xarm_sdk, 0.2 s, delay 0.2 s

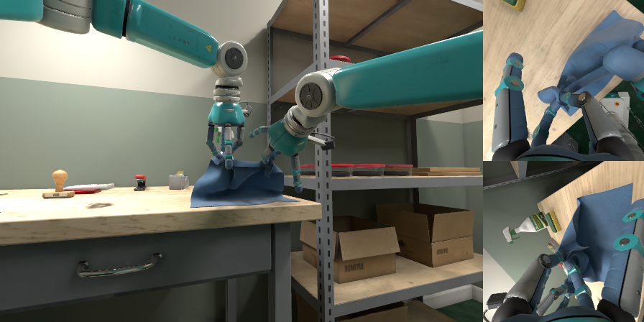R 641 219 1005, 61 66 -45, -79 46 -40, 0, tips 0 -4 125, 100 0 105, 0 9 125, -75 0 122. L 590 316 1012, 25 18 -95, 60 -80 1, 0, tips 0 1 121, 78 0 121, 0 -12 121, -78 0 121. Camera 157 42 975, 88 47 5, 47 -88 0
right.set_servo_cartesian([640.7, 219.4, 1005.3, -138.4, 53.1, -84.7])
right.set_gripper_position(0)
right.move_thumb(0.0, -4.1, 124.5)
right.move_index(99.6, 0.0, 105.2)
right.move_middle(0.0, 8.8, 124.8)
right.move_ring(-75.4, 0.0, 121.7)
left.set_servo_cartesian([589.9, 315.7, 1011.6, 179.4, -18.1, 37.4])
left.set_gripper_position(0)
left.move_thumb(0.0, 1.5, 120.9)
left.move_index(78.3, 0.0, 121.1)
left.move_middle(0.0, -11.6, 121.2)
left.move_ring(-78.3, 0.0, 121.1)

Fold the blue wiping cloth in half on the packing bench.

right.set_servo_cartesian([644.3, 246.8, 1009.2, -116.7, 62.5, -64.7])
right.move_thumb(0.0, 12.1, 114.4)
right.move_index(100.8, 0.0, 103.9)
right.move_middle(0.0, -14.2, 110.7)
right.move_ring(-75.0, 0.0, 122.4)
left.set_servo_cartesian([618.5, 354.2, 1009.4, 179.5, -20.0, 33.6])
left.move_thumb(0.0, -18.5, 104.9)
left.move_index(78.3, 0.0, 121.2)
left.move_middle(0.0, 19.7, 96.8)
left.move_ring(-78.2, 0.0, 121.2)
